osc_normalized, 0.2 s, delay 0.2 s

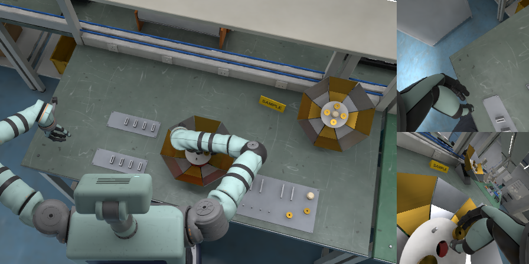R 399 -233 113, 0 0 -100, 0 -100 0, 31, tips 13 17 104, 20 61 105, 6 61 105. L 429 321 217, -1 -59 -80, 15 -80 59, 16, tips 13 -25 105, 20 -54 105, 6 -54 106. Base. Camera -234 -222 1718, 41 1 -91, 0 -100 -1

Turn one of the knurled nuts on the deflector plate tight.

[0.000, 0.000, 0.000, 0.000, 0.000, 0.000, 0.54, 0.001, 0.013, 0.000, 0.000, -0.022, 0.000, 0.000, -0.014, 0.000, 0.000, 0.000, 0.000, 0.000, 0.000, 0.000, 0.58, 0.000, 0.000, 0.000, 0.000, 0.000, 0.000, 0.000, 0.000, 0.000, 0.000, 0.000, 0.000]
